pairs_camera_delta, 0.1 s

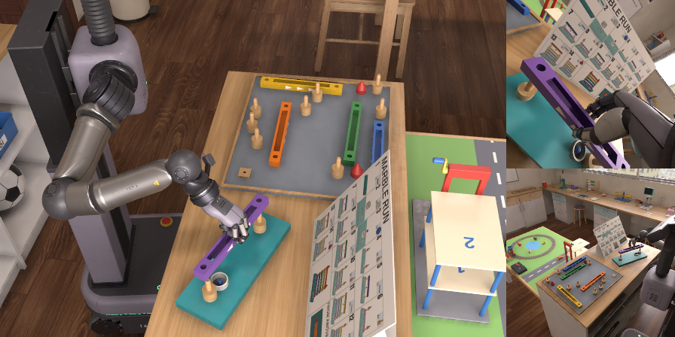R -44 142 1286, 4 70 71, 88 32 -36, 25, tips 14 19 106, 18 56 106, 2 55 106, -9 34 56. Base. Camera 1961, -3 -70 -71

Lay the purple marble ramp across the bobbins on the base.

position x=+1 y=+2 z=+1 rotation rx=+0.2 ry=-0.6 rz=-0.2 grip=-15 thumb thumb_x=+0 thumb_y=+19 thumb_z=-4 index index_x=+0 index_y=-8 index_z=-2 middle middle_x=+1 middle_y=-11 middle_z=-4 | base forward=+0 left=+0 turn_left=+0.0
